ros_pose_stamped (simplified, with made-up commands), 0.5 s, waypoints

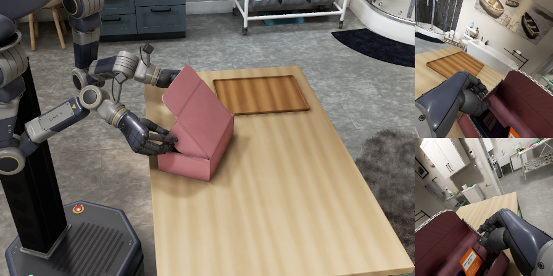R 482 -115 976, 82 39 -43, 43 -90 0, 0, tips 17 37 124, 24 53 126, 3 51 125, -12 49 121, -28 48 109. L 488 102 978, 79 -43 -44, -48 -88 -1, 9, tips 15 -33 124, 21 -59 126, 4 -56 126, -13 -57 121, -28 -53 109. Base. Camera 871 -1087 1783, -23 76 -61, 96 29 1
right_pose: {position: {x: 0.4821, y: -0.1154, z: 0.9765}, orientation: {x: -0.824, y: -0.185, z: -0.523, w: 0.117}}
right_gripper: {position: 0.0000}
right_thumb: {thumb_x: 0.0170, thumb_y: 0.0369, thumb_z: 0.1243}
right_index: {index_x: 0.0243, index_y: 0.0532, index_z: 0.1263}
right_middle: {middle_x: 0.0034, middle_y: 0.0508, middle_z: 0.1248}
right_ring: {ring_x: -0.0118, ring_y: 0.0493, ring_z: 0.1211}
right_little: {little_x: -0.0277, little_y: 0.0484, little_z: 0.1090}
left_pose: {position: {x: 0.4883, y: 0.1020, z: 0.9782}, orientation: {x: 0.820, y: -0.213, z: 0.516, w: 0.129}}
left_gripper: {position: 0.0093}
left_thumb: {thumb_x: 0.0148, thumb_y: -0.0335, thumb_z: 0.1242}
left_index: {index_x: 0.0206, index_y: -0.0591, index_z: 0.1258}
left_middle: {middle_x: 0.0041, middle_y: -0.0564, middle_z: 0.1263}
left_ring: {ring_x: -0.0125, ring_y: -0.0570, ring_z: 0.1210}
left_little: {little_x: -0.0277, little_y: -0.0531, little_z: 0.1094}
base: {forward: 0.0000, left: 0.0000, turn_left: 0.000}

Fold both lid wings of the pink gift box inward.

right_pose: {position: {x: 0.4820, y: -0.1133, z: 0.9752}, orientation: {x: -0.824, y: -0.188, z: -0.520, w: 0.120}}
right_thumb: {thumb_x: 0.0165, thumb_y: 0.0525, thumb_z: 0.1184}
right_index: {index_x: 0.0195, index_y: 0.0382, index_z: 0.1191}
right_middle: {middle_x: 0.0044, middle_y: 0.0488, middle_z: 0.1238}
right_ring: {ring_x: -0.0125, ring_y: 0.0496, ring_z: 0.1203}
right_little: {little_x: -0.0278, little_y: 0.0485, little_z: 0.1090}
left_pose: {position: {x: 0.4581, y: 0.1237, z: 0.9856}, orientation: {x: 0.819, y: -0.215, z: 0.516, w: 0.126}}
left_gripper: {position: 0.0631}
left_thumb: {thumb_x: 0.0148, thumb_y: -0.0082, thumb_z: 0.1245}
left_index: {index_x: 0.0206, index_y: -0.0856, index_z: 0.1256}
left_middle: {middle_x: 0.0040, middle_y: -0.0859, middle_z: 0.1254}
left_ring: {ring_x: -0.0126, ring_y: -0.0863, ring_z: 0.1211}
left_little: {little_x: -0.0271, little_y: -0.0847, little_z: 0.1099}
base: {forward: -0.0003, left: 0.0000, turn_left: 0.000}
